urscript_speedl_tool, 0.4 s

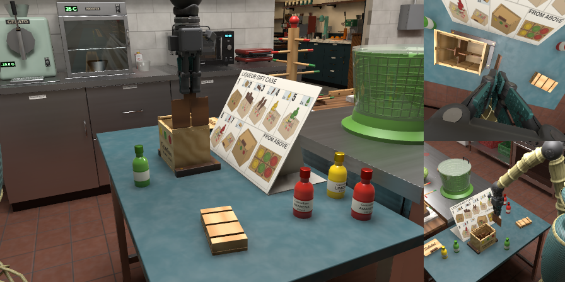R -62 151 901, -1 100 1, 36 1 -93, 3. Base. Camera 417, -1 32 95, 100 2 0

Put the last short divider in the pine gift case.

speedl(in_tool([0.021, -0.193, -0.008, -0.03, 0.00, -0.09]), a=5)
rq_move(255)
set_base([0.000, 0.000, 0.000])
